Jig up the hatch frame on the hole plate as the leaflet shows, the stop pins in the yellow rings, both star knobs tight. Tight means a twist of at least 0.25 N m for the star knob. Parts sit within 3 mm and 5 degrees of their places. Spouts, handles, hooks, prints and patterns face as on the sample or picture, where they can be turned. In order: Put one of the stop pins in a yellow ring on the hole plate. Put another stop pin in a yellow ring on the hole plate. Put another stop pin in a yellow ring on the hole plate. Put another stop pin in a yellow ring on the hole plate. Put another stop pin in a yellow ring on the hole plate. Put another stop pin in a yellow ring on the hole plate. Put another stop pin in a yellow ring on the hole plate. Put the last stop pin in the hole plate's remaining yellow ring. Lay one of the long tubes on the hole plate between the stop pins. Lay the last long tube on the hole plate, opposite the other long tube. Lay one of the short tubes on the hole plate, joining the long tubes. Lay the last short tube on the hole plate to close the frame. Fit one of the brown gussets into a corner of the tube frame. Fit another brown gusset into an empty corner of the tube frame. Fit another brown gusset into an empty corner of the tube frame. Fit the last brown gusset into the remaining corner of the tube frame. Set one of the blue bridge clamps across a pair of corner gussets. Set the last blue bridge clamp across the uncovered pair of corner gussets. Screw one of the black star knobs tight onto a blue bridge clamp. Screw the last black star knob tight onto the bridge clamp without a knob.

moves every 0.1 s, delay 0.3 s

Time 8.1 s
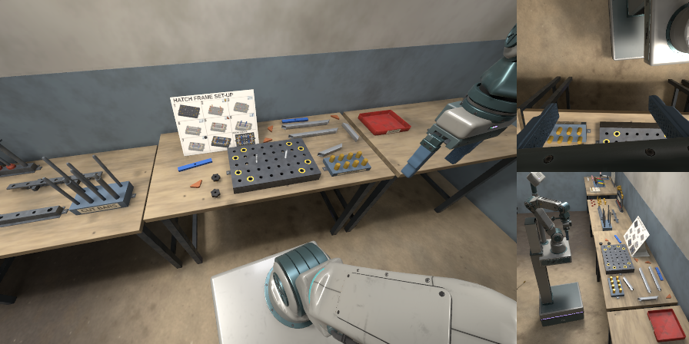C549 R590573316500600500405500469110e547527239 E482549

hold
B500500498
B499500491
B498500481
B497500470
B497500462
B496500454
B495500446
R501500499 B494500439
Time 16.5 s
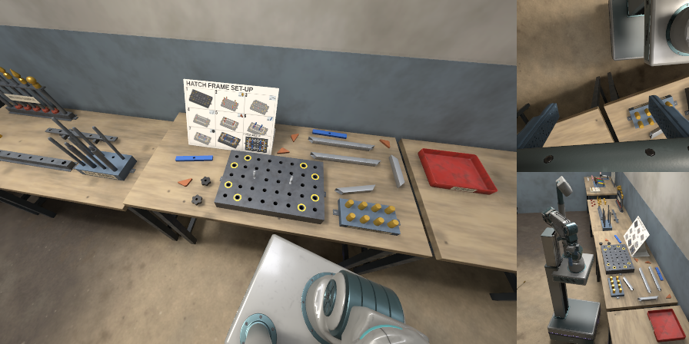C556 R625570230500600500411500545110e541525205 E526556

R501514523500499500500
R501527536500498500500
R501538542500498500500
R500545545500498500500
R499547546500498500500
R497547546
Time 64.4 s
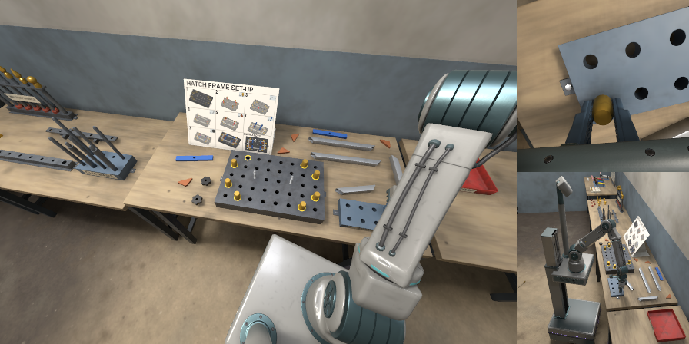C556 R627672321500600500406500534023e576543305 E526556

hold
R501485500
R497471501e482486491
R477468507
R453475514
R439482520
R434488521
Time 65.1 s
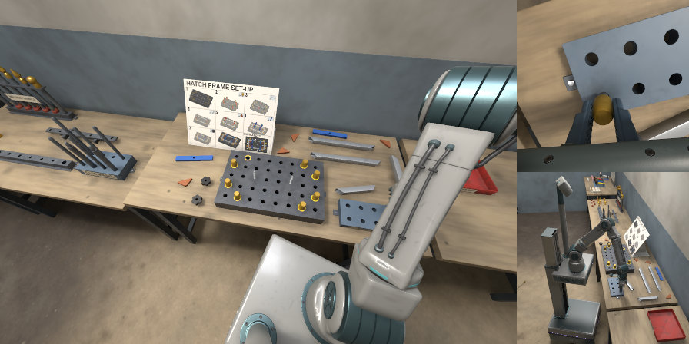C556 R623664322500600500406500535023e568538302 E526556

R433493523500499501500e458492491
R434494523e459495492
R435495524
R435495525
R435496526
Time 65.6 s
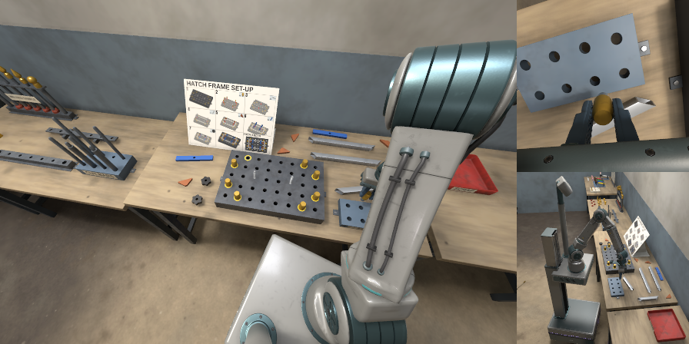C556 R593658332500600500406500534023e546531296 E526556

R435497527
R436497528e464508499
R436497529
R436498530
R437499531
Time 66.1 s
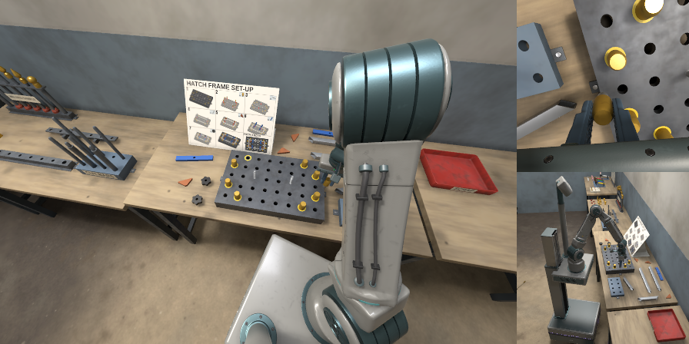C556 R555656347500600500406500534023e527532293 E526556

R438499532
R438499532e468521506
R438500533
R438501534
R440503535
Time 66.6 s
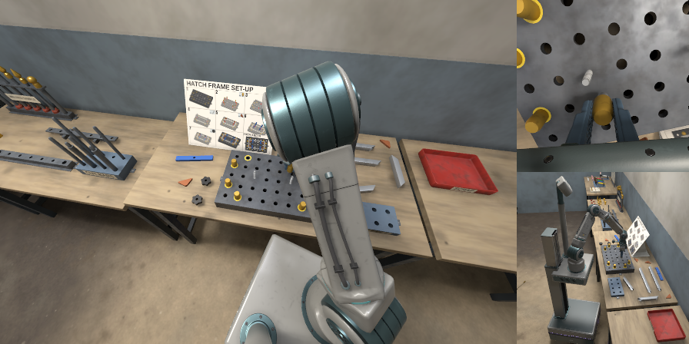C556 R525655362500600500406500534023e510541295 E526556

R444505533
R455507527e480530513
R470508519
R486505510
R497501503
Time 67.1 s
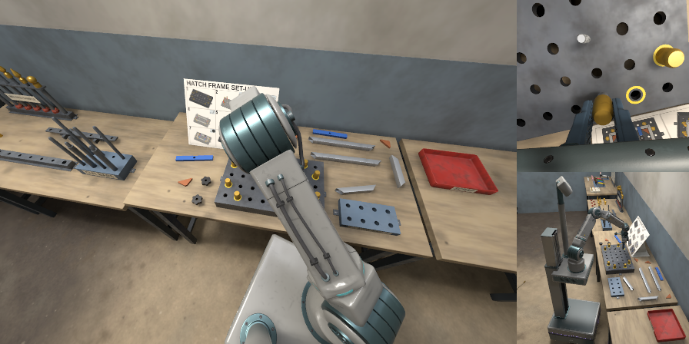C556 R494657379500600500406500534023e497556302 E526556

hold
hold
R501502500
R501505500
R501508500501500499500
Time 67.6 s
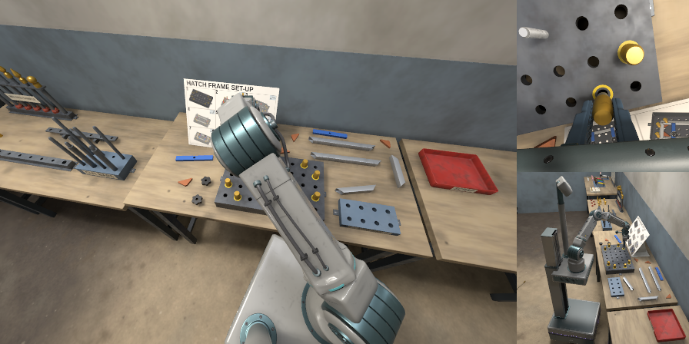C556 R488659382500600500406500534023e495559304 E526556

R501510500
R500513499
R501515500
R501510500
hold
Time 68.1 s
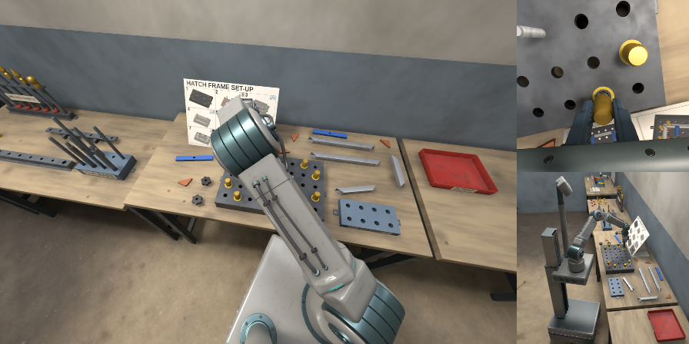C556 R488662382500600501406500534023e495561305 E526556

hold
R501501499500500500511
hold
hold
hold
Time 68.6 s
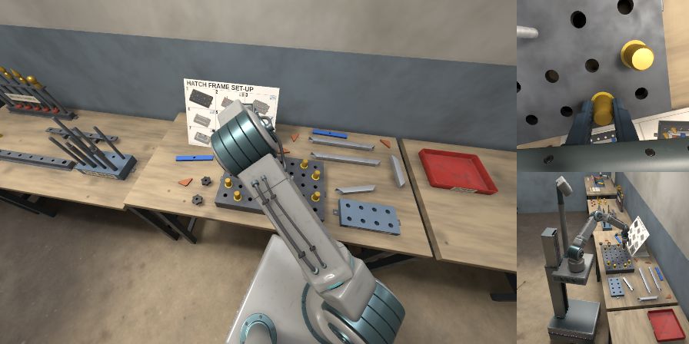C556 R488666382500600501406500534023e494562305 E526556

R500491500
R500477500
R513469504500505500500
R536472509500515500500
R556482515499523501500
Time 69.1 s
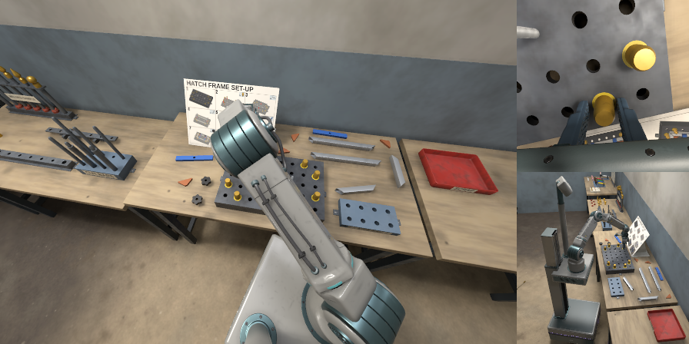C556 R489664382500600501406500534034e495560304 E526556

R565491516499526501500e521498515
R568496517500526500500e521503518
R568498517500524500500e523506520
R569500518500522500507
R570501518500521500500
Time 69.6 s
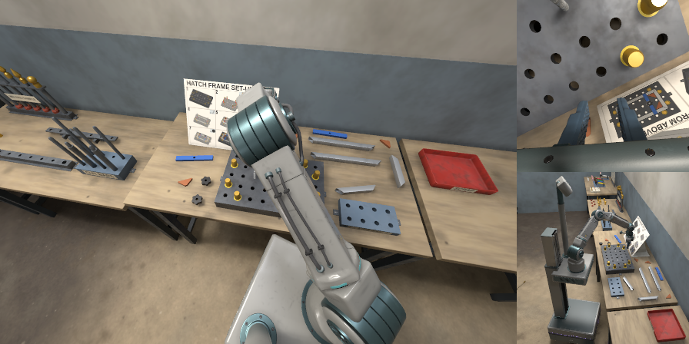C556 R512653388500600500422499562034e505557309 E526556

R569502517500520500500
R569503517500520500500
R569504517500520500500
R568505518500521500500e536524524
R568506518500522500500
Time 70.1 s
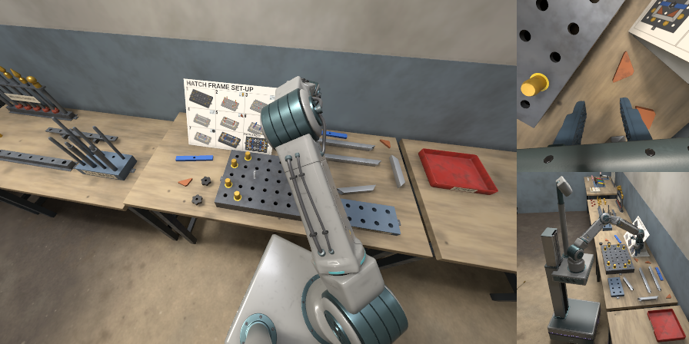C556 R548654397500600500452500588041e521563322 E526556

R568509517500523499500
R567511517501524499500
R564514516501525500500
R554516514500522500500
R538519509500516500500
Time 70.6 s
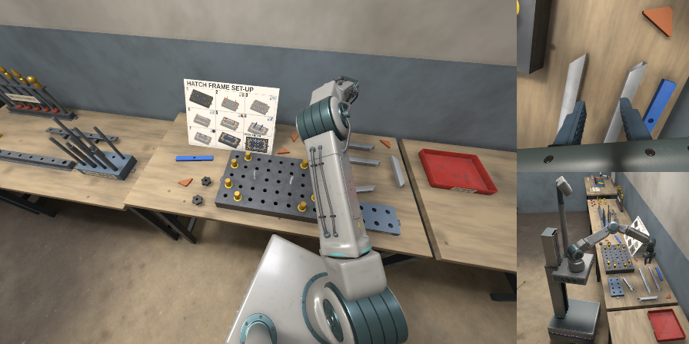C556 R584658406500600499490501600041e544578334 E526556

R519515505501508500500
R506507502501503500500
hold
R499499501
hold
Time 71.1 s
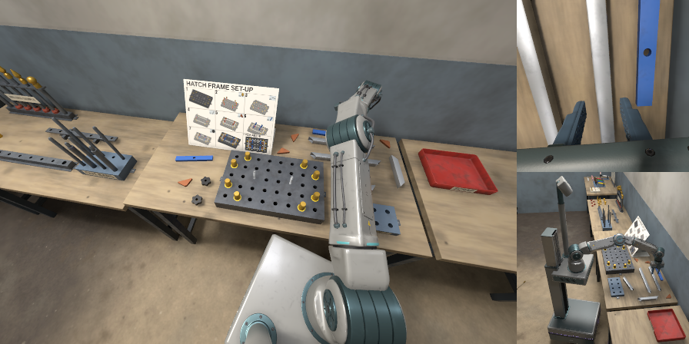C556 R604666411500600500519500598041e560591337 E526556

R500500500
R501506499
R501516499
R500525500
R500530500500499500500
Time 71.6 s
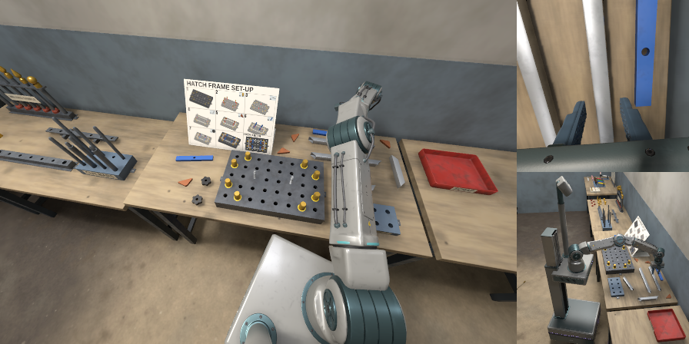C556 R604666412500600500519500598041e560591337 E526556

R500526500
R500518500
R500509500
hold
hold
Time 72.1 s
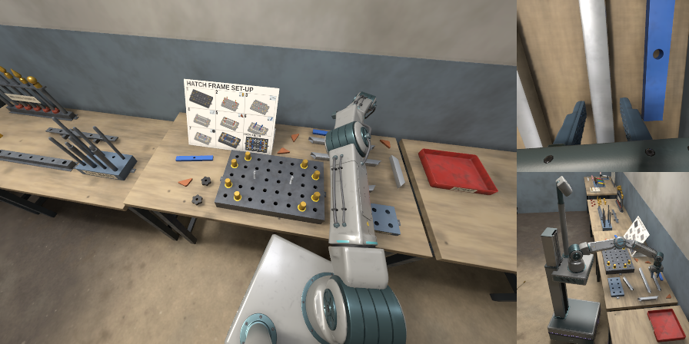C556 R604678411500600500518500598041e561598338 E526556

R499500500500500500460
hold
R500500500
hold
hold
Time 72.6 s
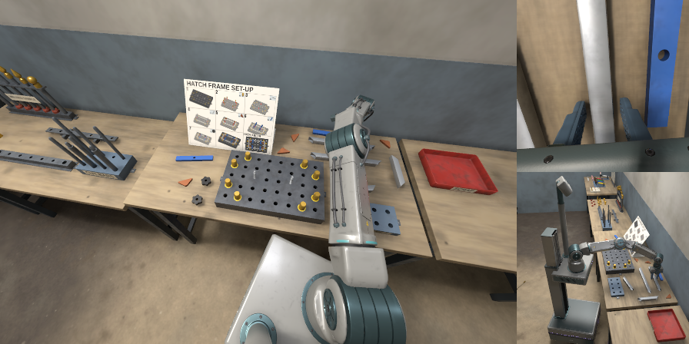C556 R604680412500600500518500598024e561598338 E526556

hold
R491491495e483490500
R479483490e469475498
R463474483e455460494
R451471477
R444472474
R443474473
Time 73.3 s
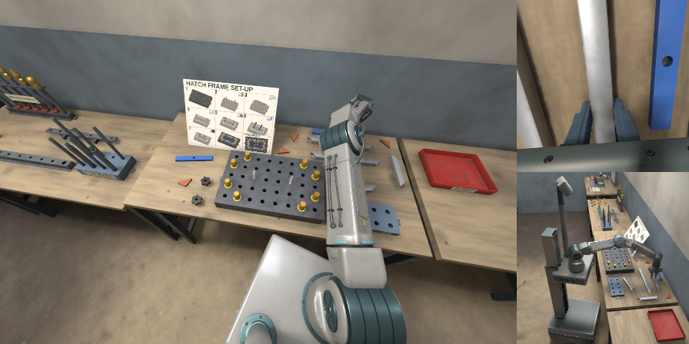C556 R596674408500600500518500598025e550589337 E526556

R443477471500499500500
R443479471e453468472
R442480471
R442481472
R442482472
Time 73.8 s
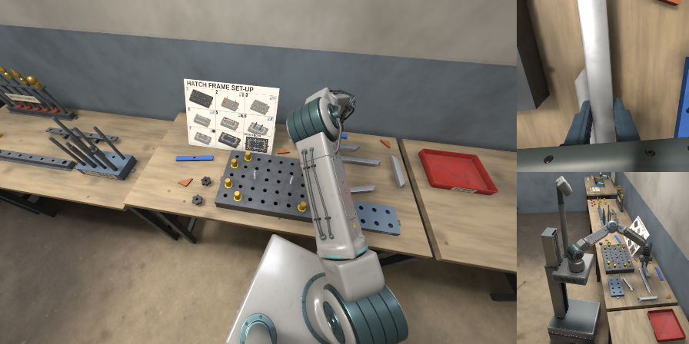C556 R570663395500600501518499598025e523568325 E526556

R441485472
R441488472
R443490472e469486466
R451495476
R461501481499499500500
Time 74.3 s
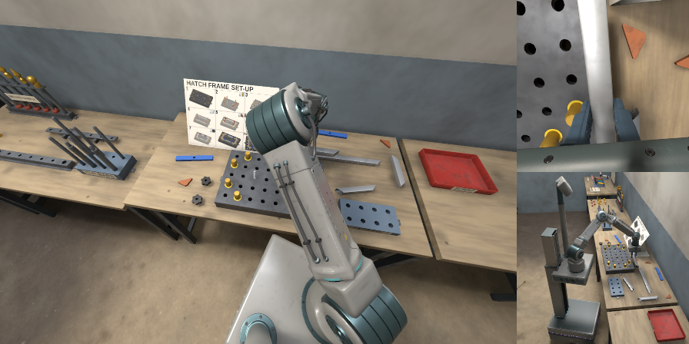C556 R539655381500600501518499598025e505555307 E526556

R476506488
R488507494
R496505498
hold
hold
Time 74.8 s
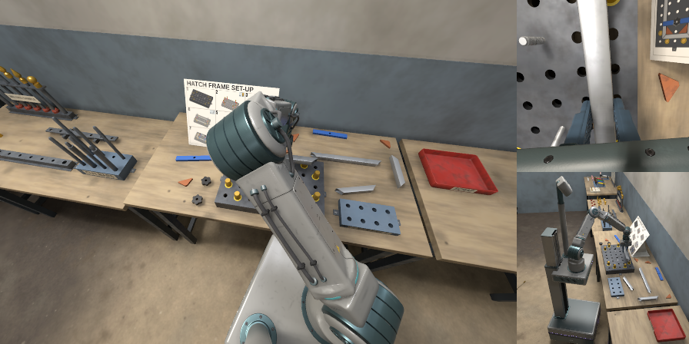C556 R519655371500600500517500599025e495553298 E526556

hold
R501502500
R501507500
R501512499
R501515500
R500516500
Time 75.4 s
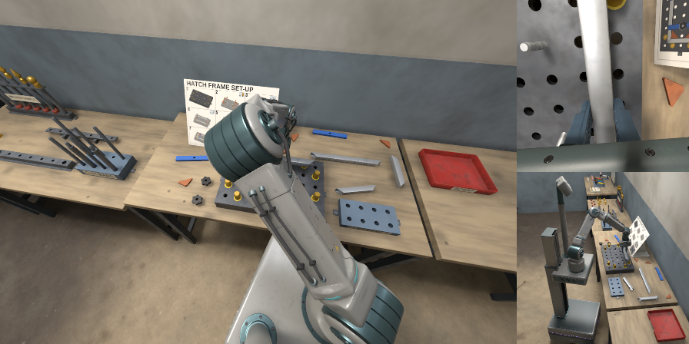C556 R519657371500600500517500599025e495554298 E526556

R500515500
R500511500
R501507500
hold
hold
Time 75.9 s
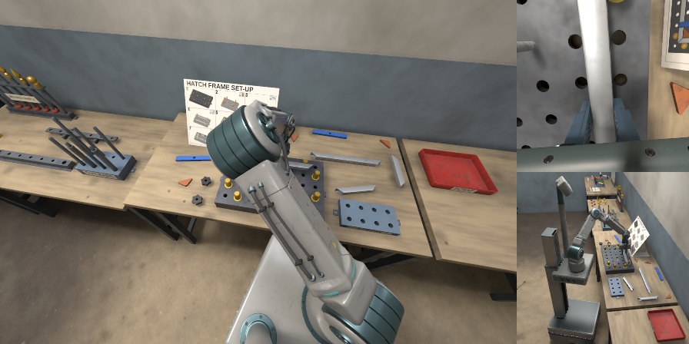C556 R519666370500600500517500599025e495558302 E526556

R500500500
hold
R500501500500500500511
hold
hold
hold
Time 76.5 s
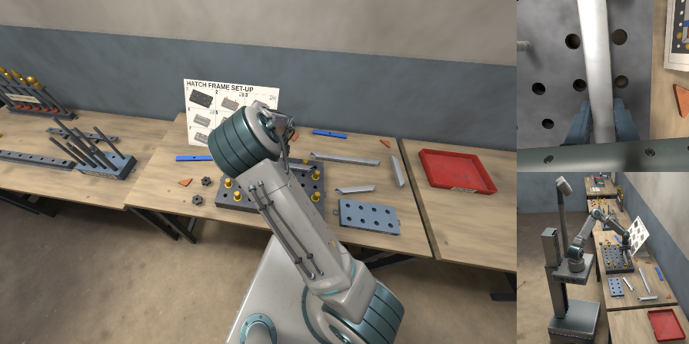C556 R519667371500600500517500599036e495558302 E526556

R501498500
R502487500e499496494
R506475501
R524470504
R546473509
R561482512
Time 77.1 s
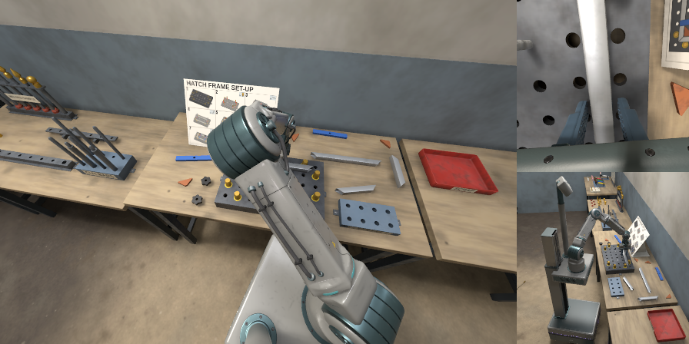C556 R520662371500600500517500599036e495556300 E526556

R564490512
R565497512e531505526
R566501513500500500505e532509527
R565505513e535512528
R565507513e537514527
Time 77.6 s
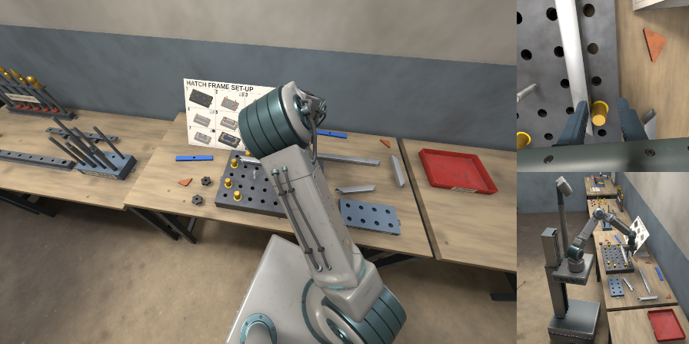C556 R549653377500600500517500599036e510553309 E526556

R565509512
R564511512
R563514512
R559516511
R545517508
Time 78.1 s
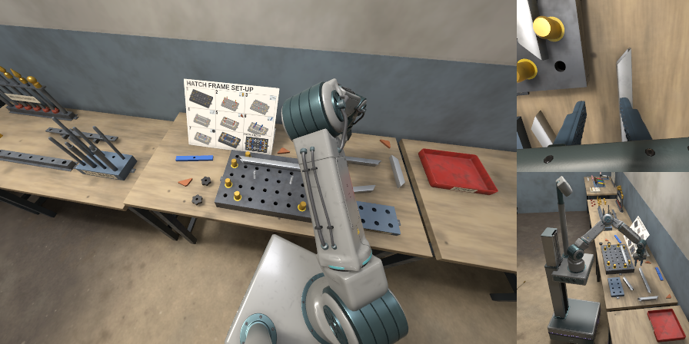C556 R583658383500600500517500599041e531561323 E526556

R529515505
R512509503
R503503502501499499500
hold
hold
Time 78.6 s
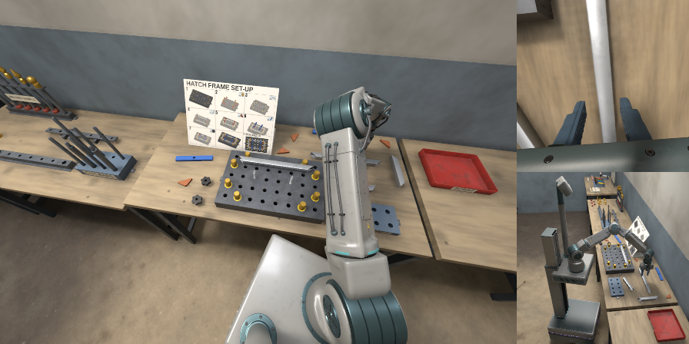C556 R603665387499600500517500599041e546570330 E526556

R500510500e498508504
R501522500
R501530500
R501529500500499500500
R500521500
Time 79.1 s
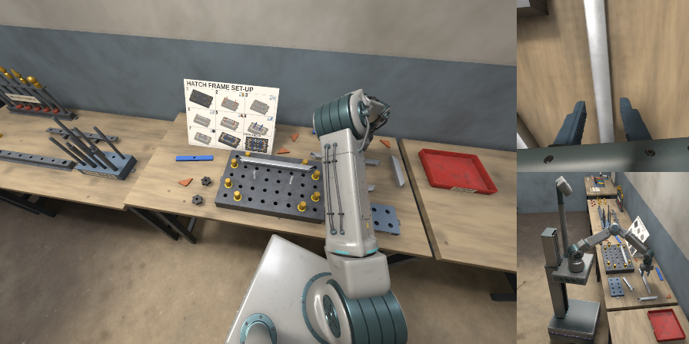C556 R603670387500600500516500599041e546573332 E526556

R500513500
R500506500
hold
hold
R500499500500500500460
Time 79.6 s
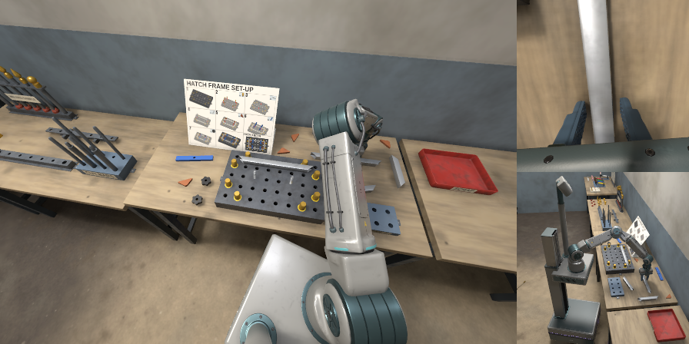C556 R603680387500600500515500599041e547578334 E526556

hold
hold
hold
hold
hold
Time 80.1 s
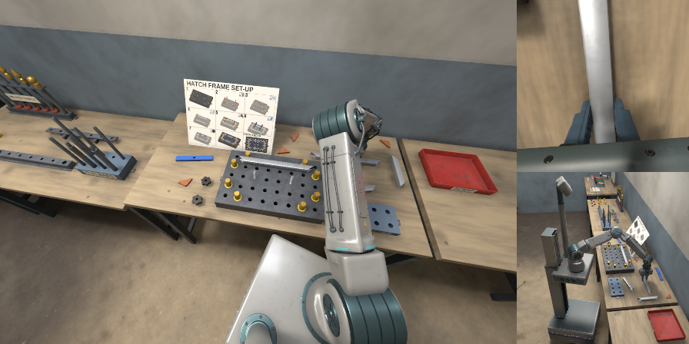C556 R603680387500600500515500599025e547578334 E526556

R499486499
R497471498500498500500
R491453495500490500500
R483444490500480500500e484461480
R475447485500470500500
R468457481500463500500
R464467479500460500500
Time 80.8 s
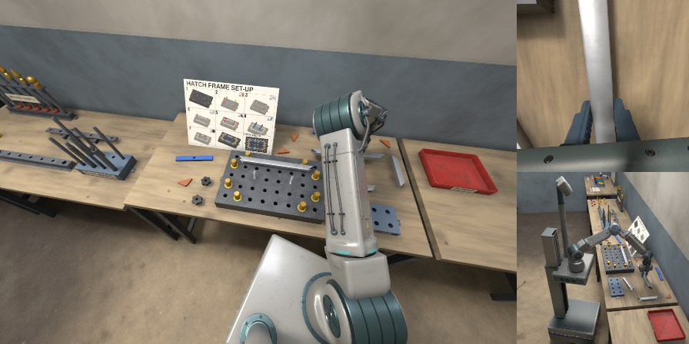C556 R598660384500600500495500600025e543566328 E526556

R461473477499459501500
R458479475499458500500
R455483474500458500500e485468465
R452487473500459500500
R450490472499459500500
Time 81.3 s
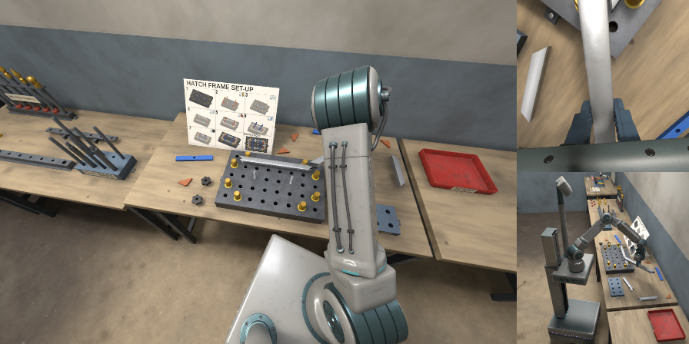C556 R581647374500600500435500576025e535545311 E526556

R450494471499459500500
R450496470499459501500
R449499470500459501500
R450502471500459500500
R452504472500459500500
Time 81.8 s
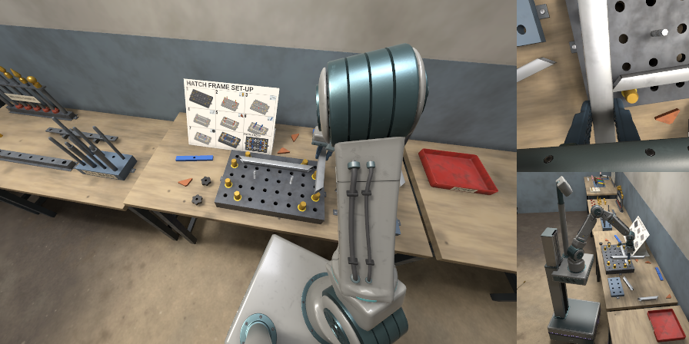C556 R553643358500600500400500502025e530531293 E526556

R454506473499459500500e495493482
R457508475499459500500e494495486
R459510476500459500500e495497490
R463511478500459500500
R466512480500461500500
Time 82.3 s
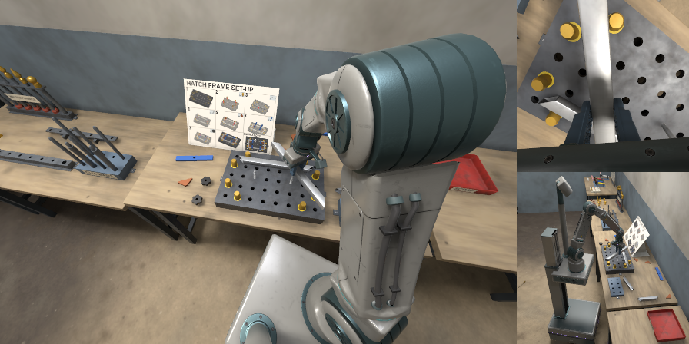C556 R530646345500600500421500438025e529526281 E526556

R471514483500466500500
R477515486500473500500
R486513491499483501500
R493509496500492501500
R498504499500498500500
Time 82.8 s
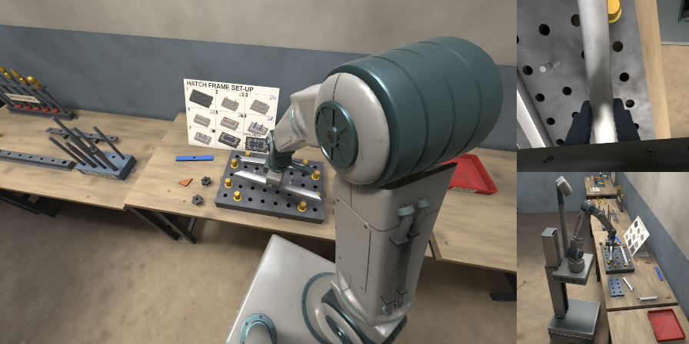C556 R514653335500600501476501403025e526526280 E526556

hold
hold
R500499500500500500500
hold
R499503500
